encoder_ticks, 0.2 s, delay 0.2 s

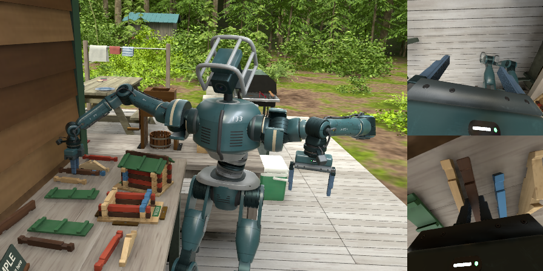R joints 52 116 -95 78 -63 56 33, 115 -722 49, -1 -2 -100, -98 -17 1, 18. L joints 142 76 -127 117 106 -97 38, 362 357 238, 0 0 -100, 0 -100 0, 110. Torso joints 386. Base. Camera 1470 300 722, -92 -26 -29, -28 96 4
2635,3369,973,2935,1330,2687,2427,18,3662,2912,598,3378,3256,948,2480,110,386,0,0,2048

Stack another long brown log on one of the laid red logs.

2576,3416,1126,3114,1251,2730,2619,0,3663,2912,599,3377,3257,948,2480,110,385,0,0,2048
